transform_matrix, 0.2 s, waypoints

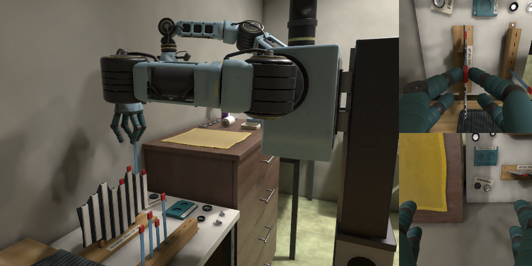R 564 -217 394, 0 0 -100, 0 100 0, 112, tips 19 -66 131, 19 66 131, -19 66 131, -19 -66 131. L 544 54 253, 0 0 -100, -100 1 0, 3, tips 19 9 131, 19 -9 131, -19 -22 131, -19 23 131. Base. Camera -53 731 449, 45 -87 -21, -89 -46 -2
right matrix: -1.000 0.001 -0.002 0.564 0.001 1.000 -0.001 -0.217 0.002 -0.001 -1.000 0.394; gripper: 0.112; thumb: 0.019 -0.066 0.131; index: 0.019 0.066 0.131; middle: -0.019 0.066 0.131; ring: -0.019 -0.066 0.131
left matrix: -0.005 -1.000 0.001 0.544 -1.000 0.005 0.001 0.054 -0.001 -0.001 -1.000 0.253; gripper: 0.003; thumb: 0.019 0.009 0.131; index: 0.019 -0.009 0.131; middle: -0.019 -0.022 0.131; ring: -0.019 0.023 0.131
base: 0.000 0.000 0.000

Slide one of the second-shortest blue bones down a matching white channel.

right matrix: -1.000 0.001 -0.002 0.565 0.001 1.000 -0.001 -0.217 0.002 -0.001 -1.000 0.393
left matrix: -0.006 -1.000 0.001 0.544 -1.000 0.006 0.001 0.054 -0.001 -0.001 -1.000 0.203; gripper: 0.000; thumb: 0.019 0.007 0.130; index: 0.019 -0.005 0.129
